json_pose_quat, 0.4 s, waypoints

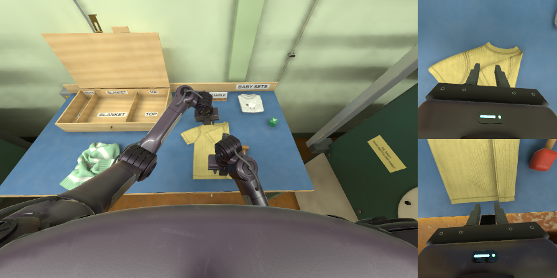R 332 -48 77, 0 5 -100, 1 -100 -5, 31. L 603 0 77, 28 -10 -95, 1 -99 11, 34. Base. Head 0 57. Camera 125 0 665, 54 0 -84, 0 -100 0
{"right": {"position": [0.332, -0.048, 0.077], "rotation": [0.027, -1.000, -0.004, 0.000], "gripper": 0.031}, "left": {"position": [0.603, 0.000, 0.077], "rotation": [0.054, 0.988, 0.015, 0.143], "gripper": 0.034}, "base": [0.000, 0.000, 0.000], "head": [-0.001, 1.000]}

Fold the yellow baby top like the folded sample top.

{"right": {"position": [0.332, 0.018, 0.061], "rotation": [0.017, -1.000, -0.004, 0.001], "gripper": 0.034}, "left": {"position": [0.590, 0.088, 0.060], "rotation": [0.030, 0.997, 0.008, 0.075], "gripper": 0.039}}
